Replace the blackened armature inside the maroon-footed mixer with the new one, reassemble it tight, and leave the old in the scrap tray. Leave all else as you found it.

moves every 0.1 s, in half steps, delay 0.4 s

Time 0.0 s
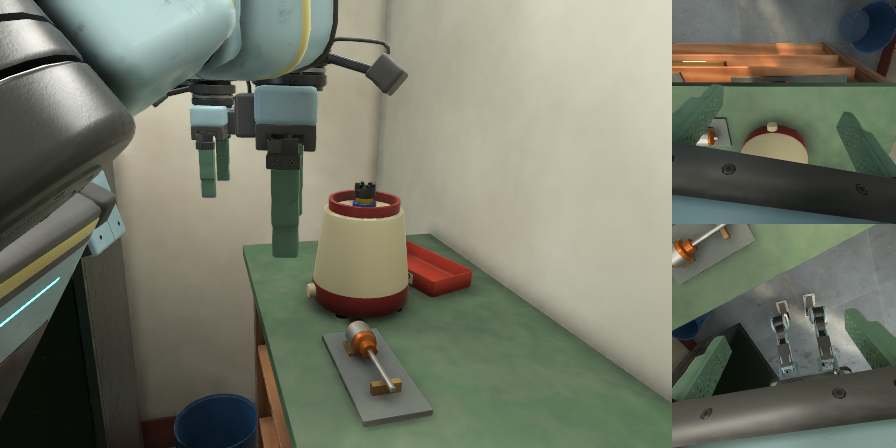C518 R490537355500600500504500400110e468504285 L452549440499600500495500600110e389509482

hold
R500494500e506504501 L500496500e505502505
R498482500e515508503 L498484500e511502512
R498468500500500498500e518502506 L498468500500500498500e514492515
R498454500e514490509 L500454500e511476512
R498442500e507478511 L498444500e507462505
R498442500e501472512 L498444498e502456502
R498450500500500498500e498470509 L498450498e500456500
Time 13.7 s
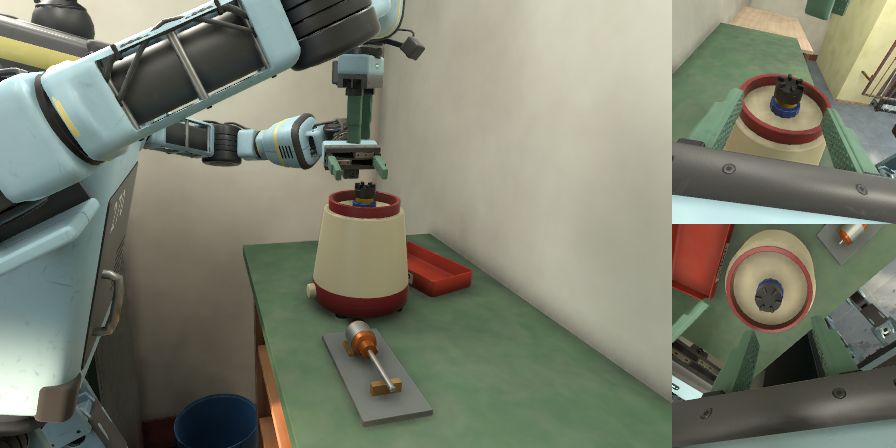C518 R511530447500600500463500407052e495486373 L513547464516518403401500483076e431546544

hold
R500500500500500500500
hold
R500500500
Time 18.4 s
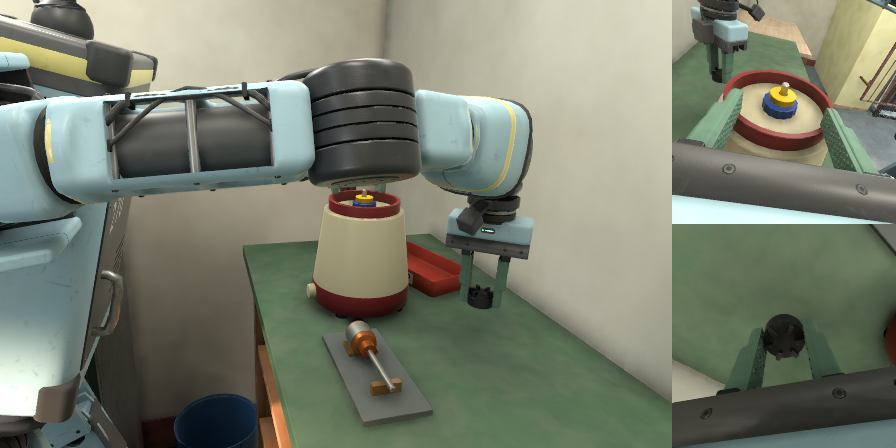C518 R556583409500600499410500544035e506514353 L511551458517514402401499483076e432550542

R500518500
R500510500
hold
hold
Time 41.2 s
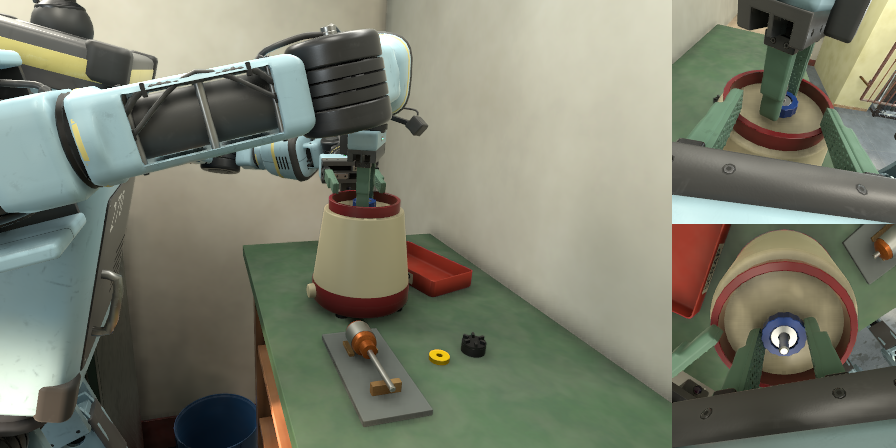C518 R514556450500600500487500401039e501504375 L511551458516515402401499483076e431550542

R500498502500428500500
R500498502500460500500
hold
hold
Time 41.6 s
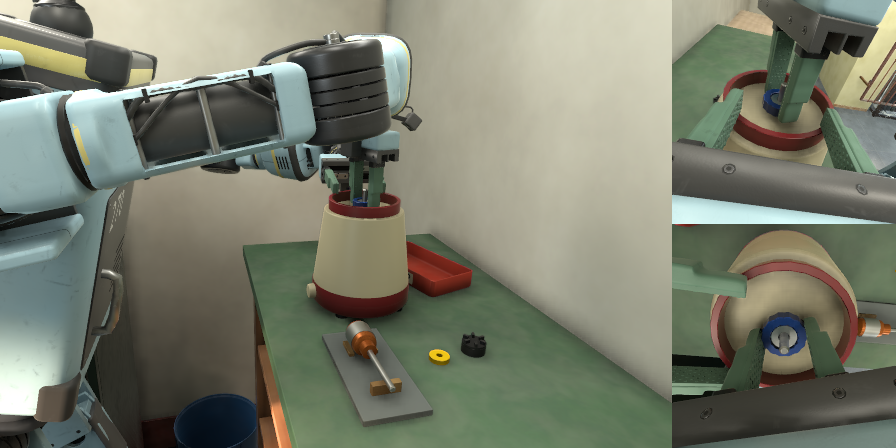C518 R514556451500600500564499423039e501506375 L511551458516515402401499483076e431550542

R500498502500500502513
hold
R502502500500500500500
hold
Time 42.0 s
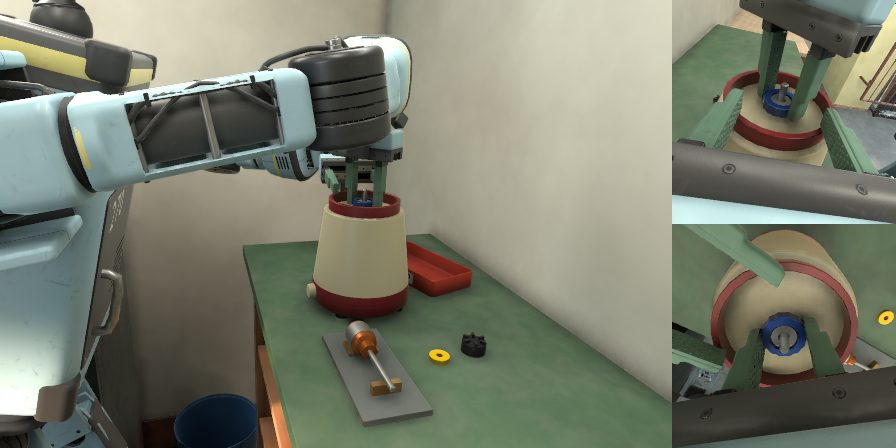C518 R514556451500600500586499449039e501507375 L511551458516515402401499483076e431550542

R502502500500504500500
R502502500500528500500
R502500500500556500500
R502500502500582500500
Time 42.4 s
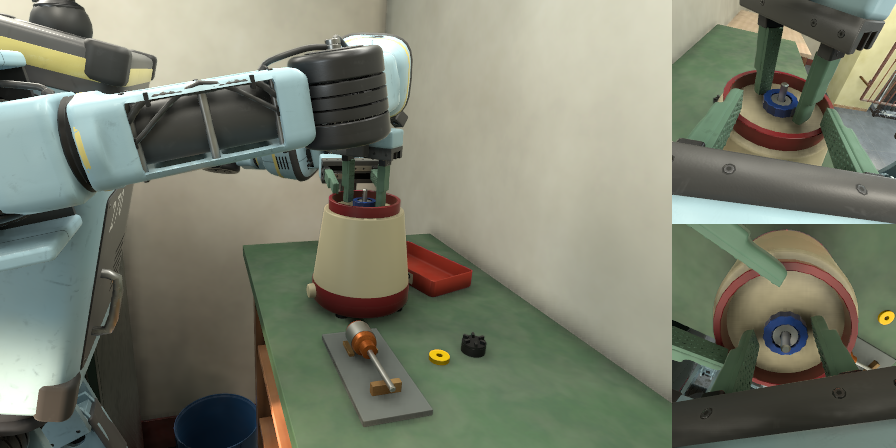C518 R514555451500600500586500449052e501507376 L511551458516515402401499483076e431550542

R502500502500602500500e498486500
R502502500500610500500
R502502500500612502500
R502500502500614502500
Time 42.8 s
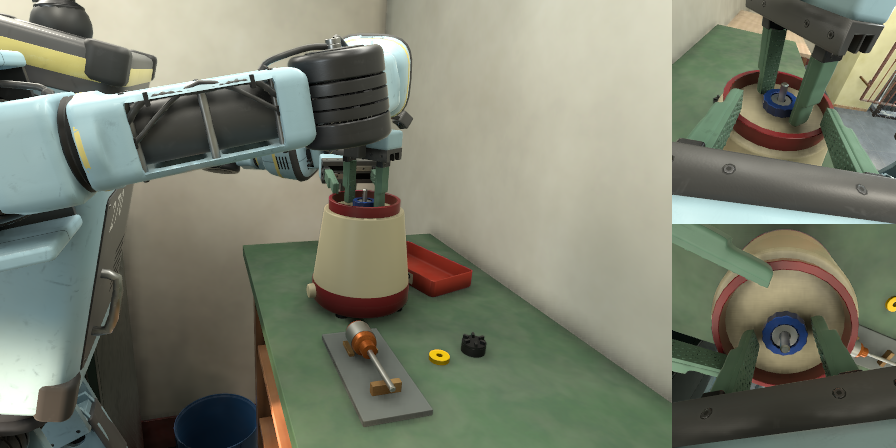C518 R514556451500600500574500432052e501507375 L511551458516514402401499483076e431550542

R502500502500614500500
R500500500500612500500e496482499
R500502500500612500500
R502500502500614500500
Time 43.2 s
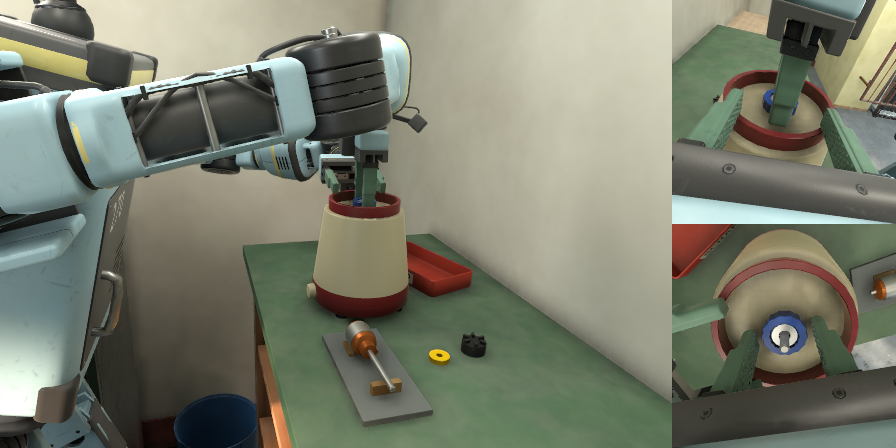C518 R514556451500600500505500400052e501505375 L511551458516514402401499483076e432550542

R502502502500614500500
R502500502502612500500
R502502500500612500500
R502502500500614500500e494482499
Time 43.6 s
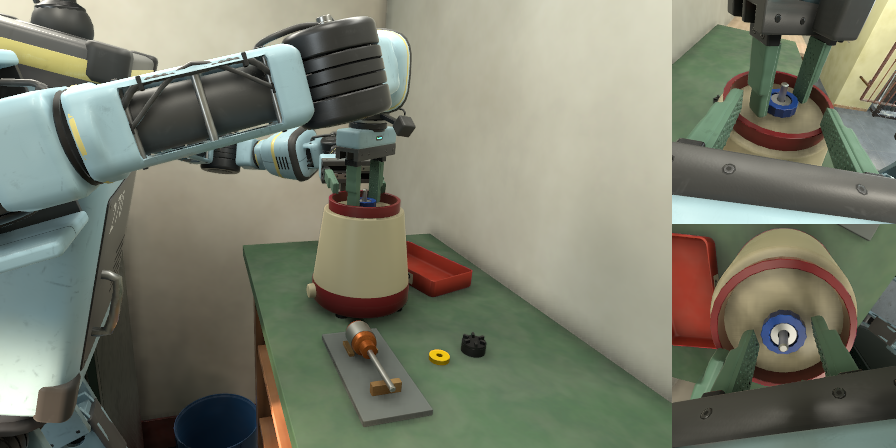C518 R514555451500600500429500430052e500501375 L511551458516515402401499483076e432550542

R502502502500614500500
R502500500500612500500
R502500500500612500500
R502500500500614500500e490476502
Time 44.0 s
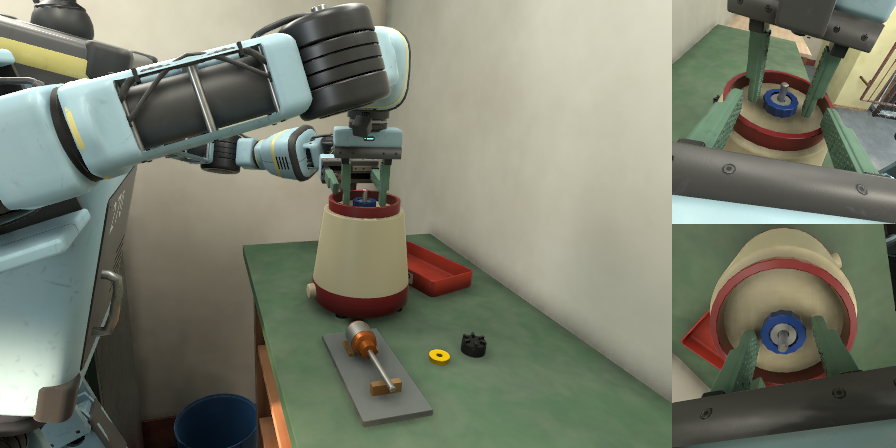C518 R514556451500600500400500506052e499499375 L511551458516514402401499483076e432550542

R502502502500614500500
R502500502500612500500
R502500502502612500500
R502500500500612500500
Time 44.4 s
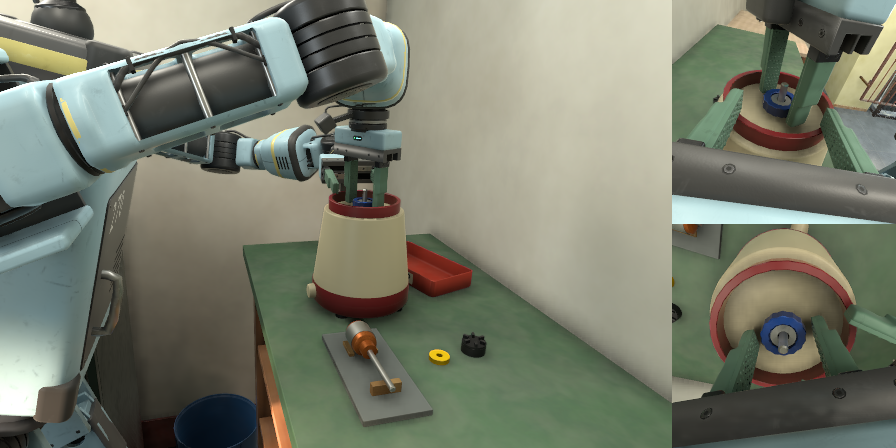C518 R514556451500600500437500578052e498495376 L511551458516514402401499483076e432550542

R500502500500614500500
R502502502500614500500e483474508
R502502502500610502500
R502500500500592500500
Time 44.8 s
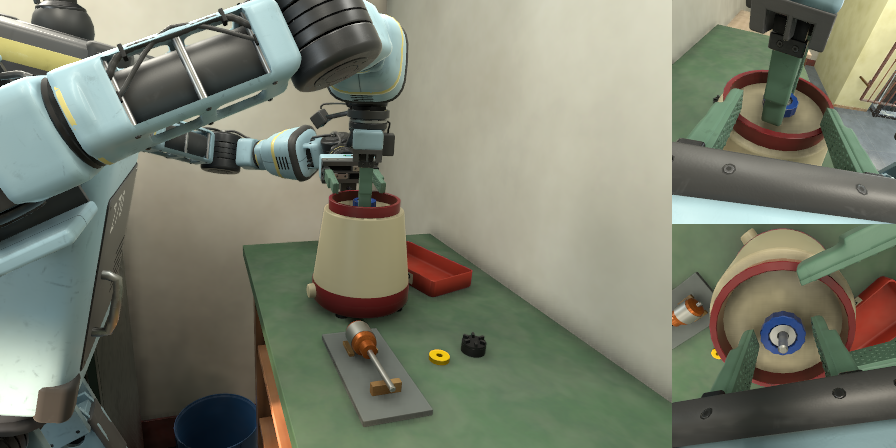C518 R514555451500600500516500599052e496491377 L511551458516514402401499483076e432550542

R502502500500570500460
R502500500500540500460
R502500502500514500460
R502500502500502500460
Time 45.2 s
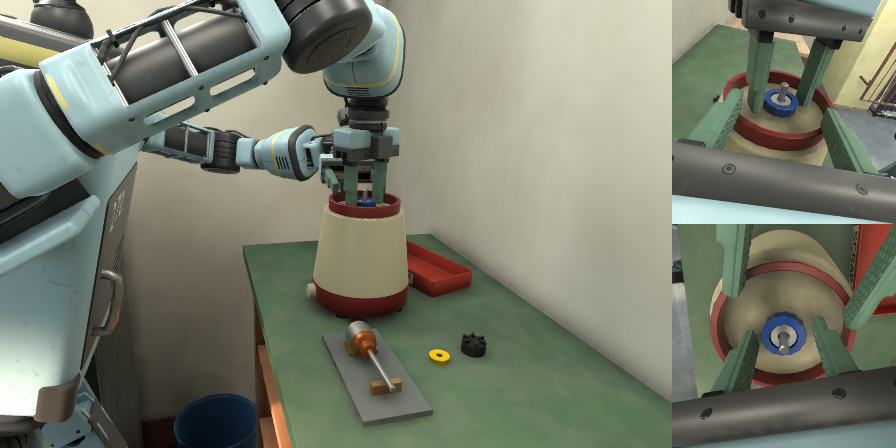C518 R514555451500600500584500555052e493486379 L511551458516515402401499483076e432550542

R502500502500496500500
R502500502500472500500
R502500502500444500500
R502500502500418500500
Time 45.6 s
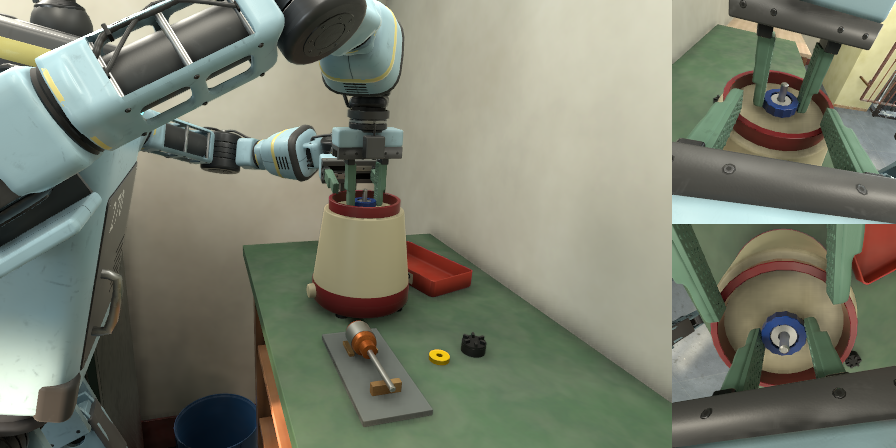C518 R514556451500600500597500524039e492484379 L511551458516514402401499483076e431550542

R502500502500398500500
R502500502500388500500
R502500502500388500500
R502500502500388500500
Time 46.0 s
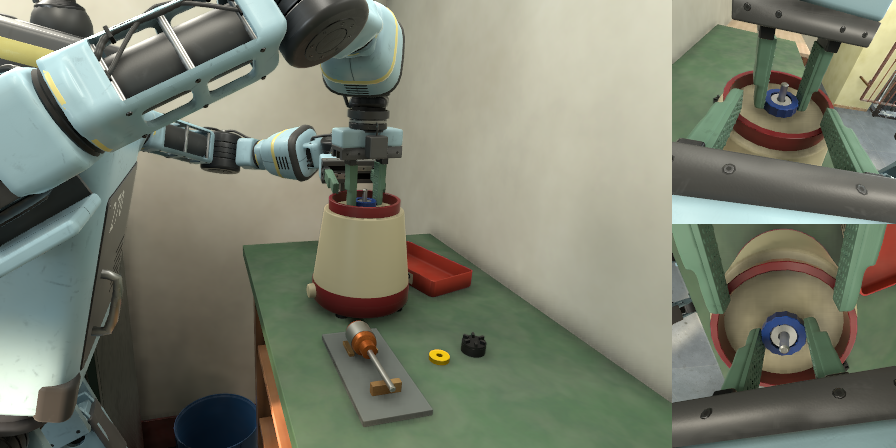C518 R514556451500600500590500543039e493485379 L511551458516514402401499483076e431550542

R502500502500388500500
R502500502500386500500e506512499
R502500502500386500500
R502500502500388498500
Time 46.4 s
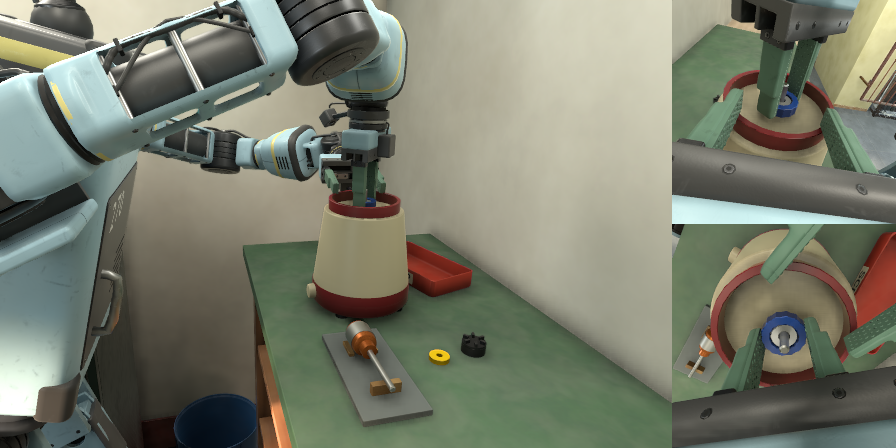C518 R514556451500600500533500594039e496490377 L511551458516515402401499483076e431550542

R502500502500388498500
R502500502500386500500
R500500502500386498500
R500500502500386498500
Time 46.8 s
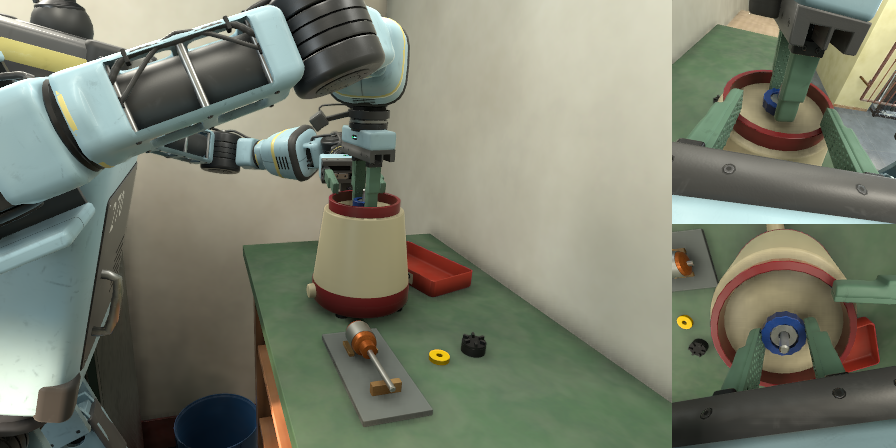C518 R514556451500600500452500588039e497494376 L511551458516515402401499483076e432550542

R500500502500386500500
R500500502500388498500
R500500502500388498500
R500500502500386500500
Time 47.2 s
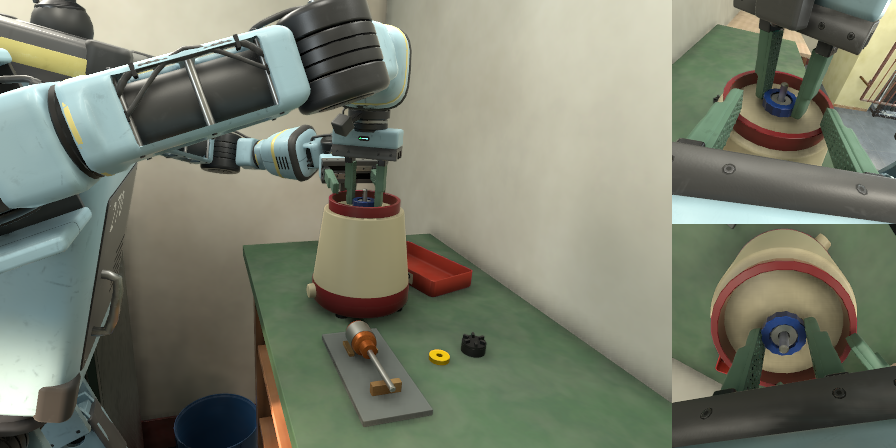C518 R514555451500600500403500523039e499498375 L511551458516515402401499483076e431550542

R500500502500386500500e502506500
R500500502502386500500
R500500502502388500500
R500498502500388500500
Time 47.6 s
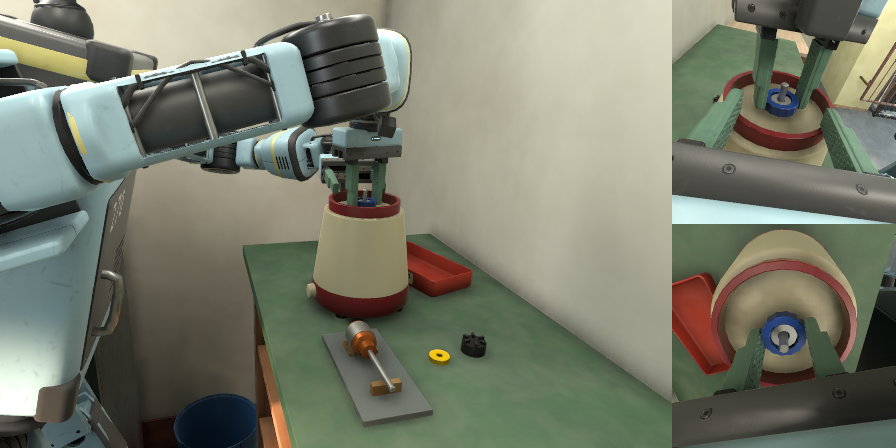C518 R514555450500600500417500444039e500502375 L511551458516515402401499483076e431550542

R500496502500386500500
R500494502502386500500
R500492502500390500500
R500492502500406500500
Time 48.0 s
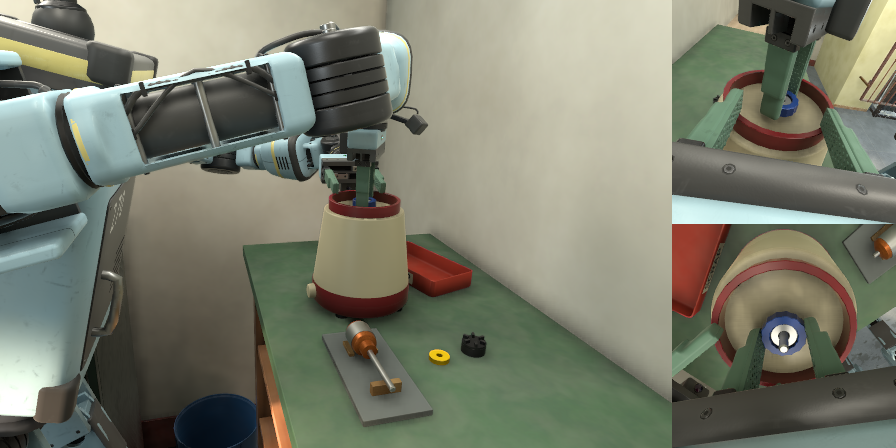C518 R514555451500600500486500401039e501504375 L511551458516514402401499483076e432550542

R500490502502428500500
R500490502500460500500
hold
hold
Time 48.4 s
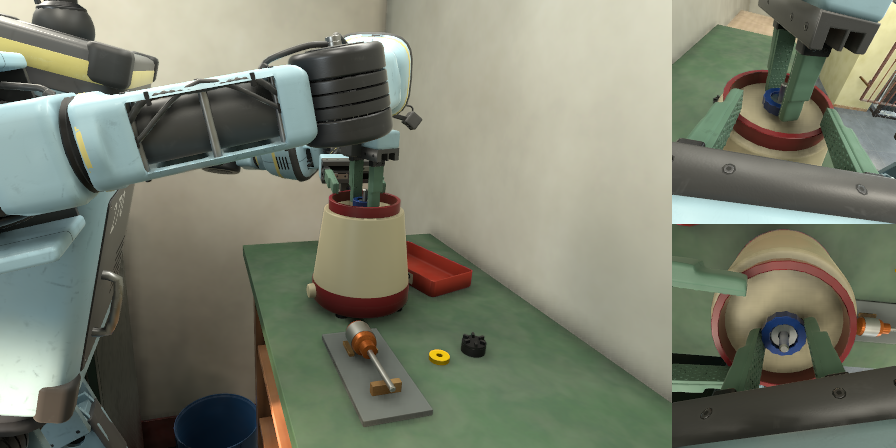C518 R514555451500600500564499423039e501507375 L511551458516514402401499483076e431550542

hold
R500490502502500500513
hold
hold
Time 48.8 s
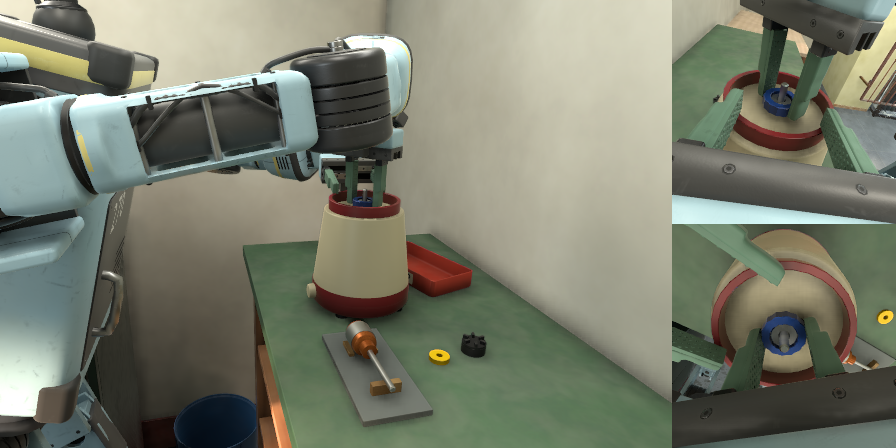C518 R514555451500600500586500449039e502508375 L511551458516515402401499483076e431550542

hold
R502508500498514502500
R502504500498538502500e498492500
R502504500500564500500
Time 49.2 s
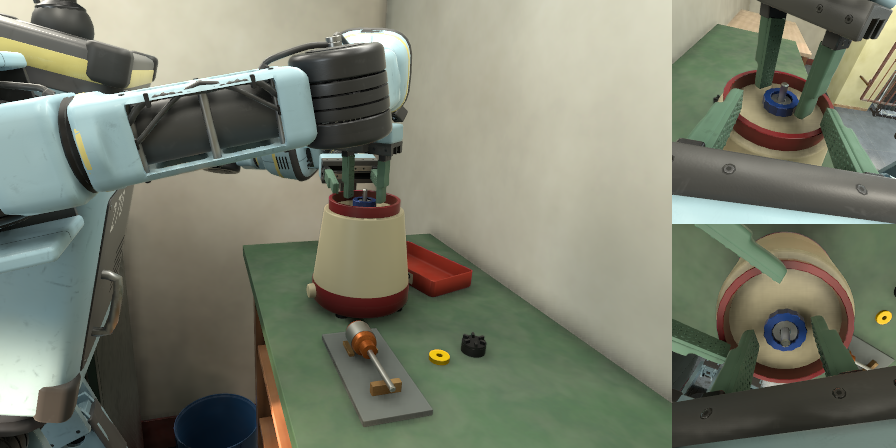C518 R514553451501600501586500449052e501507375 L511551458516515402401499483076e432550542

R502502502500586500500
R502502500500598500500
R502502502500604500500
R502502500500604500500
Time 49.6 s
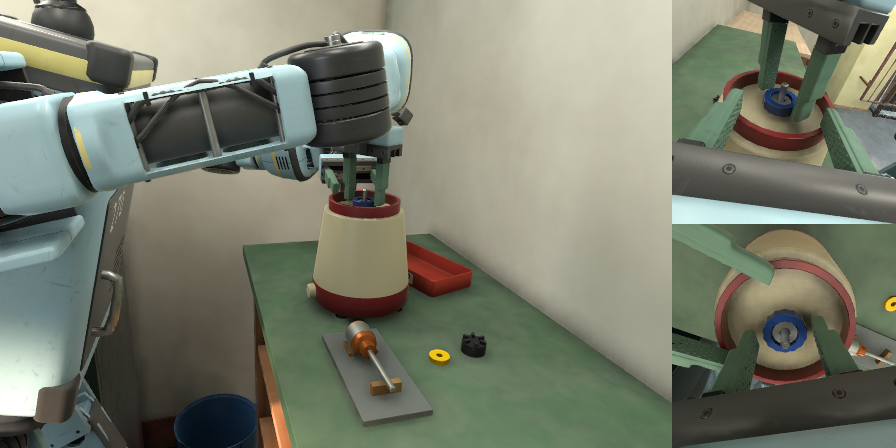C518 R514554451500600500575500434052e501506375 L511551458517514402401499483076e432550542

R502502500500604502500
R502502502500604500500e496486499
R502502502500604500500
R500502502500604500500
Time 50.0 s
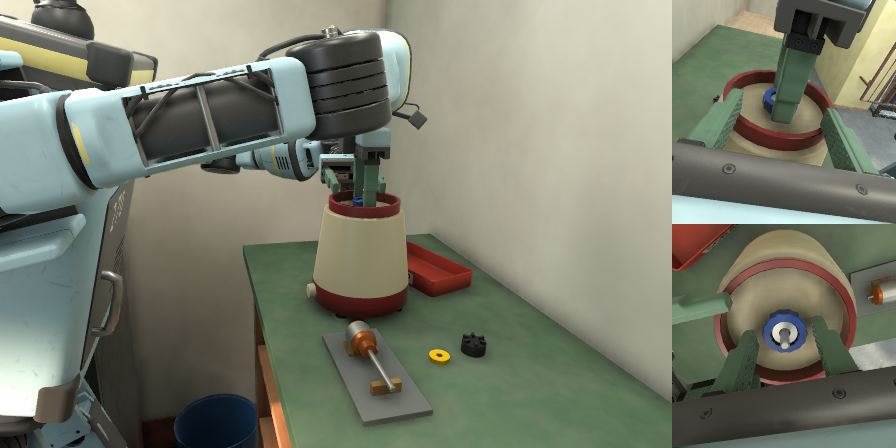C518 R514555451500600500512500401052e501505375 L511551458517514402401499483076e432550542

R502502500500604500500
R502502500500604500500
R502502500502604500500e496484499
R502502502502604500500
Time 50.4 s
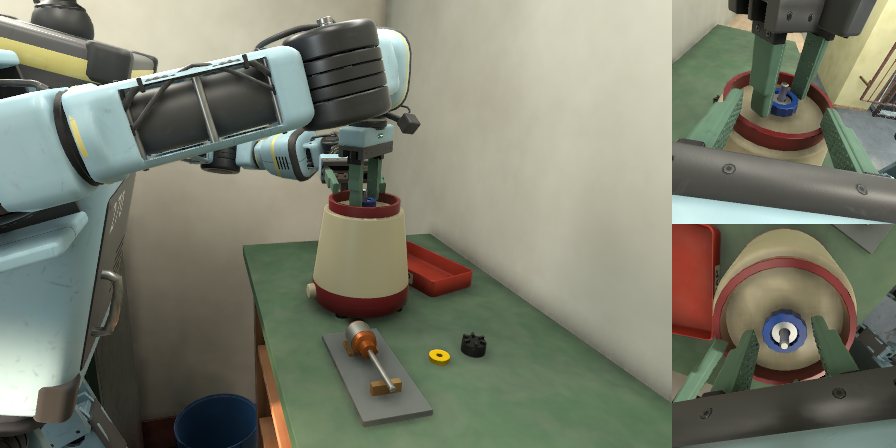C518 R514555451500600500440500420052e500502375 L511551458517514402401499483076e432550542

R502500502500604500500
R500504502500594502500
R502502500500576500500
R502500500500552500460
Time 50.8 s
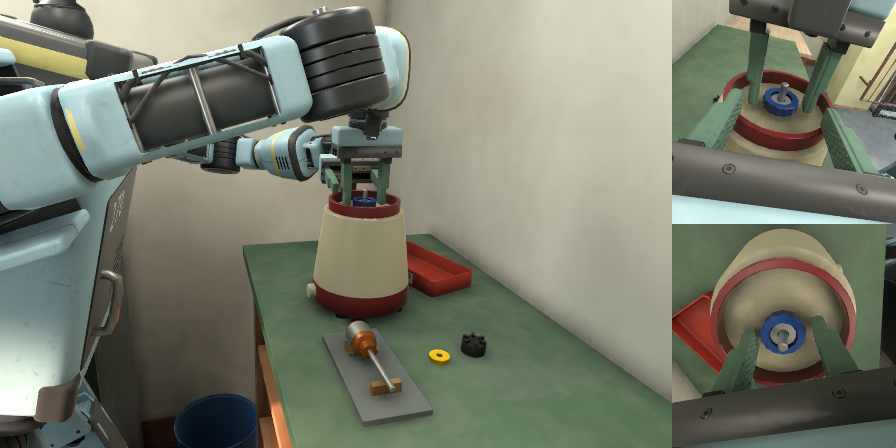C518 R514555451501600500401501485052e500500375 L511551458516515402401499483076e431550542

R502500500500524500460
R502502502500506500460
R500502502500500500490
R500502502500486500490
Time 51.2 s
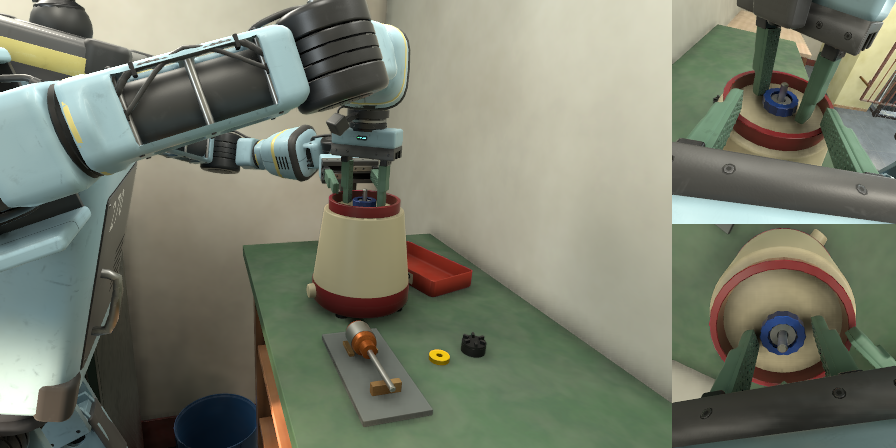C518 R514555451500600500411500546052e499498376 L511551458516514402401499483076e431550542

R500502502500462500490
R500502502500434500500
R500502502500412500500e504508499
R500502502500400500500
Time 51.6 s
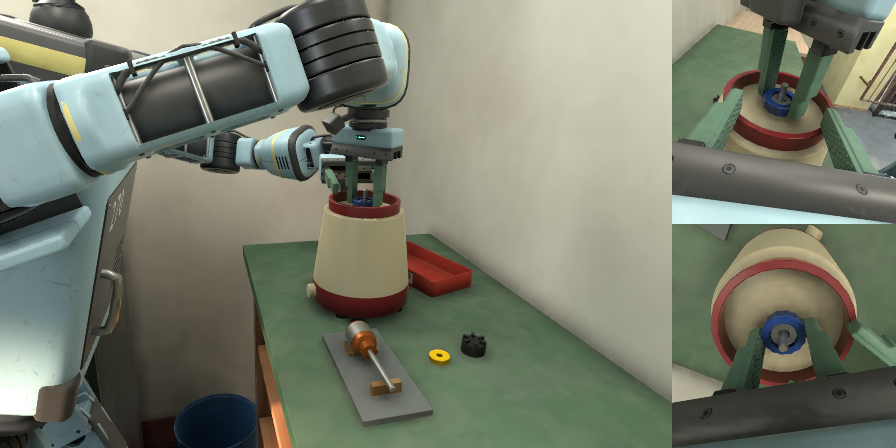C518 R514555451501600500414500551039e499497376 L511551458516514402401499483076e431550542

R500502502500396500500
R500502502500394500500
R502502502500394500500
R502502502500394500500
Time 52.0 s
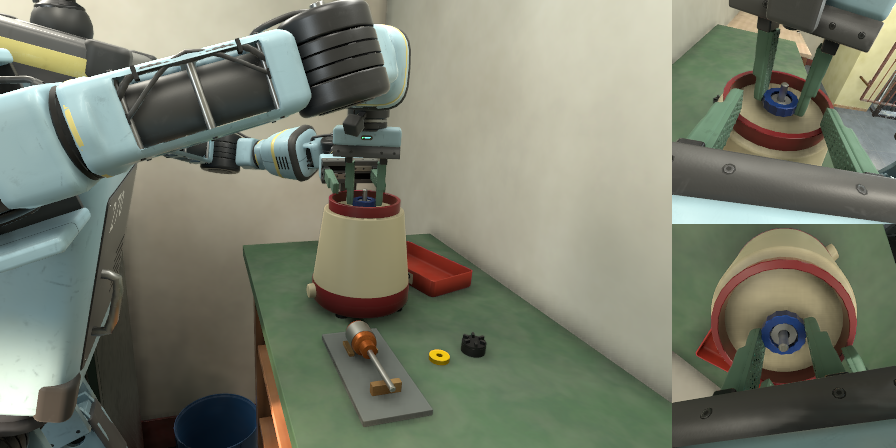C518 R514555451500600500400500502039e499499375 L511551458516514402401499483076e431550542

R502502502500396500500
R502502502500396500500e501504504
R502500502500396500500
R502500502500396498500
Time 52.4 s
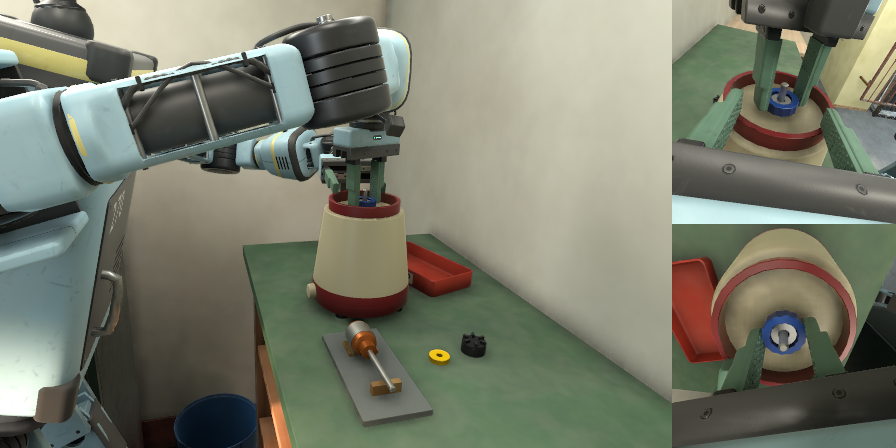C518 R514555451500600500427500431039e500502375 L511551458516514402401499483076e432550542

R502498502500396498500
R502496502500396500500
R502496502500396500500
R502494502500404498500
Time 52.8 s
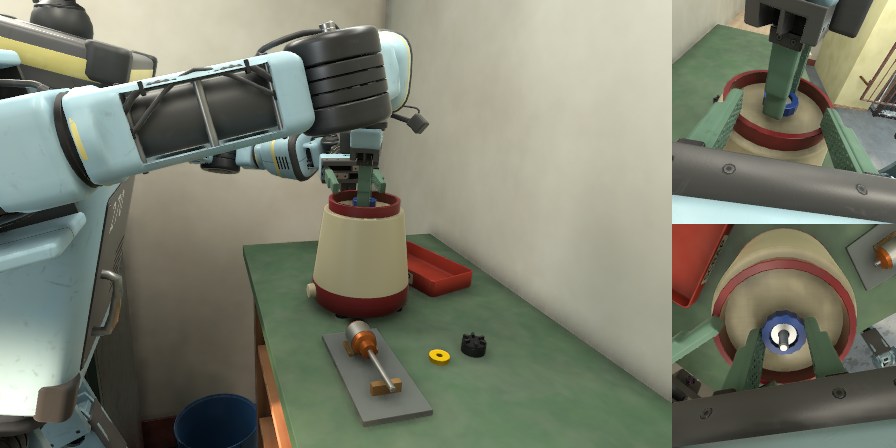C518 R514555451500600500495500400039e501503375 L511551458516515402401499483076e432550542

R503494503500422498500
R501492504500448500500
hold
R501492504500494498500
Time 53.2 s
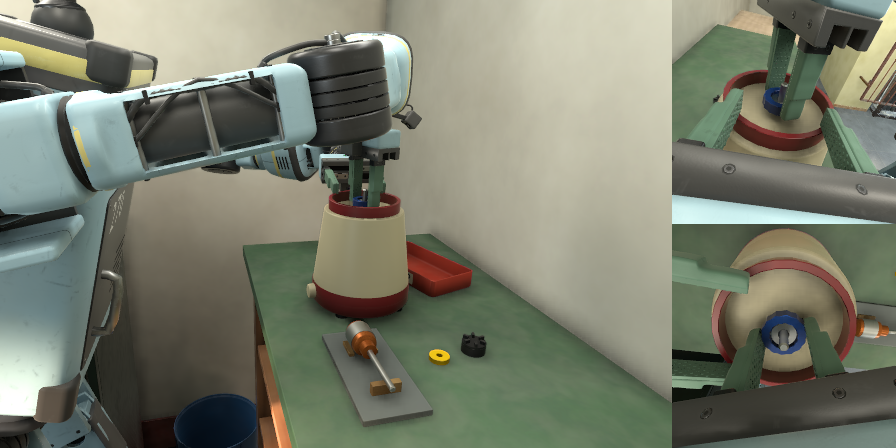C518 R514555450500600500566500425039e501506375 L511551458516514402401499483076e431550542

hold
hold
R501492504500502500513
hold
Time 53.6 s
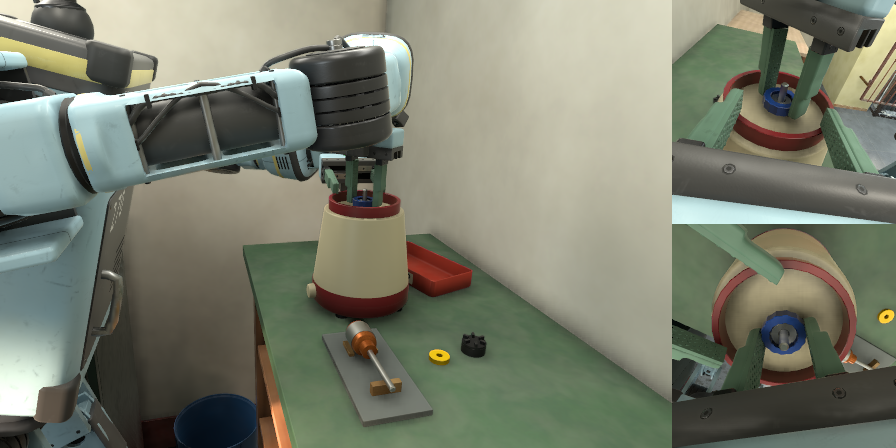C518 R514555450500600500586500449039e501507375 L511551458516515402401499483076e431550542

hold
R502502500500500498500
R502504500500514500500
R502504500500538500500
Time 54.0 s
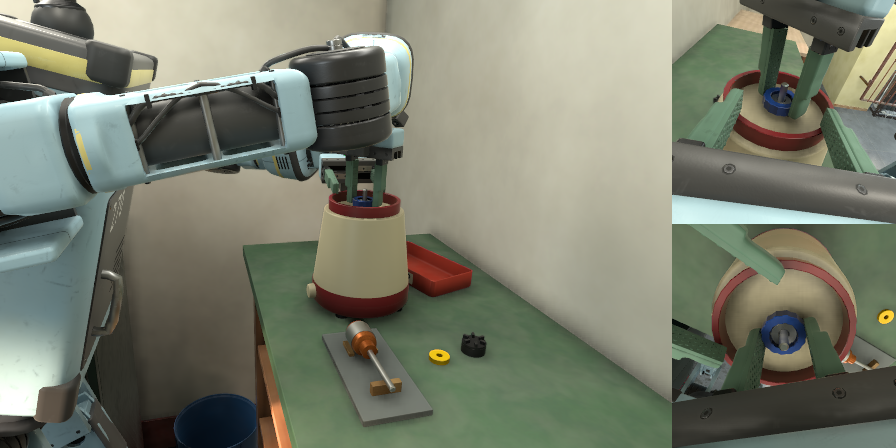C518 R514554451499600500586501449046e501507375 L511551458516515402401499483076e431550542

R502502500500564500500
R502502500500586500500
R502502502500598500500e498486500
R502504502500604500500
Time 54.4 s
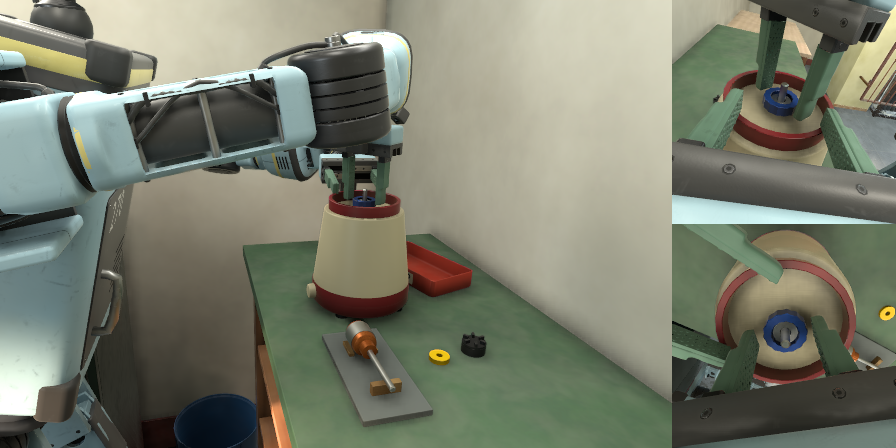C518 R514554451500600500582500442052e501507375 L511551458516514402401499483076e432550542

R502502502500604500500
R502500500500604502500
R502502500500604502500
R502502500500604500500
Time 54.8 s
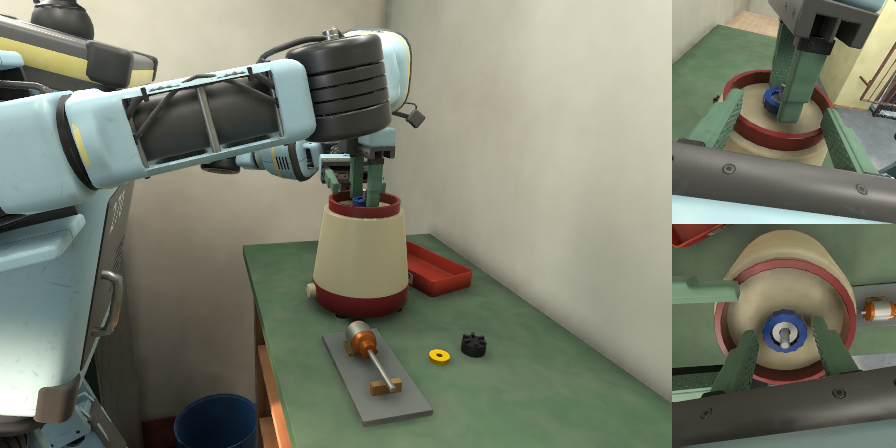C518 R514554451501600500531500405052e501505375 L511551458516514402401499483076e432550542

R500502502500604500500
R500502502500604500500e494482499
R502502502500604500500
R502502500500604500500
